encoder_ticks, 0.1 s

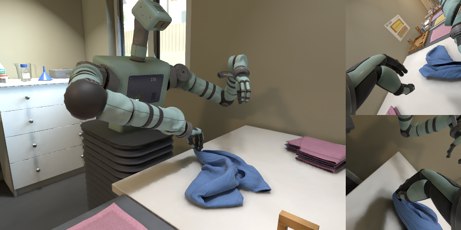R joints 90 52 -93 124 -137 20 -156, 386 39 42, 2 31 -95, 8 95 31, 0, tips 14 35 105, 18 42 105, 3 40 107. L joints 42 59 3 130 105 -88 35, 480 188 222, 21 -27 -94, -66 67 -34, 31, tips 13 -18 104, 18 -60 105, 4 -62 105. Torso joints 150. Base. Camera 863 -608 366, -66 71 -23, 73 68 1
3074,2643,992,3460,494,2280,272,0,14,35,105,18,42,105,3,40,107,2521,2716,2087,3524,3237,1041,2451,31,13,-18,104,18,-60,105,4,-62,105,150,0,0,2048

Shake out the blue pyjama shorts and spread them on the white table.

3073,2642,991,3458,495,2278,272,0,17,64,88,15,22,95,5,27,99,2521,2636,2071,3476,3236,1060,2314,34,13,-16,104,18,-63,105,4,-63,105,151,0,0,2048
